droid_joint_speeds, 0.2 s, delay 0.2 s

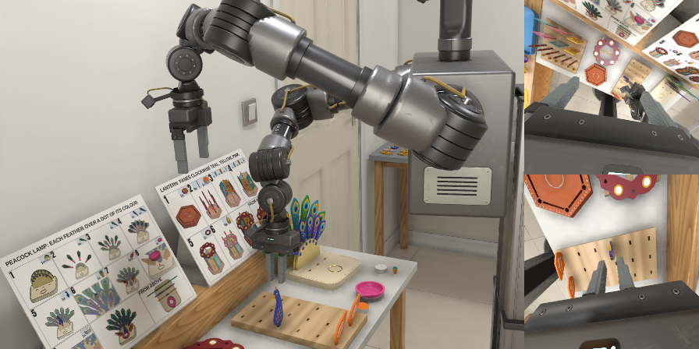R joints 83 4 -114 95 -60 -10 104, 454 -22 903, 2 9 -100, 97 -25 0, 20. L joints 120 7 -111 73 -84 33 152, 584 113 1245, 0 0 -100, 0 -100 0, 110. Torso joints 857. Base. Camera 100 1225 1571, 27 -92 -29, -96 -27 -6

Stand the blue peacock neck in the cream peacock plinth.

[-0.04, -0.07, -0.16, -0.12, 0.17, 0.01, -0.04, 0.82, 0.02, 0.00, 0.01, 0.01, -0.01, 0.01, 0.01, 0.00, -0.007, 0.000, 0.000, 0.00]
